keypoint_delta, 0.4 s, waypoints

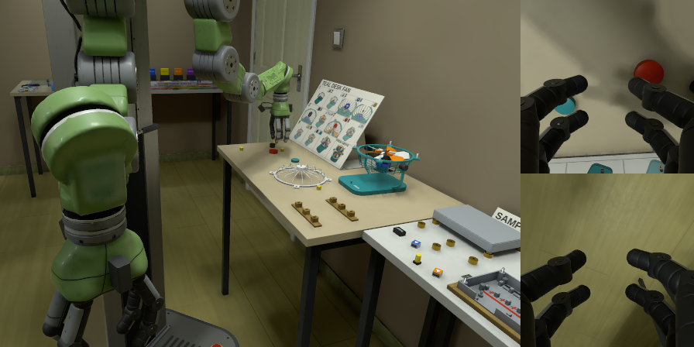R -160 361 363, 0 100 0, 68 0 73, 35, tips 19 -26 146, 18 25 147, -18 25 147, -18 -25 146. L 98 434 1551, 3 100 -1, -26 2 97, 35, tips 18 26 146, 18 -26 147, -18 -26 147, -18 26 147. Base. Camera 516, 2 36 93, 100 -5 0

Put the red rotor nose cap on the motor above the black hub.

R500500501t500500500i500500500m500500500r500500500 L480519548479499496504501506t500500500i500500500m500500500r500500500 B500500500
